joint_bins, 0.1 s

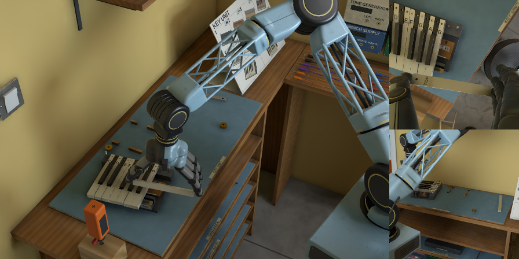R joints 21 50 76 110 -59 66 -140, 596 312 125, 9 -1 -100, -78 -62 -7, 152, tips 0 -102 170, 30 96 175, 0 93 176, -30 98 174. Torso joints 445. Camera -124 1021 1223, 49 -57 -67, -76 -65 0

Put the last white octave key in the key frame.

120 130 119 113 143 140 147 255 128 128 128 128 128 128 128 128 128 128 128 128 128
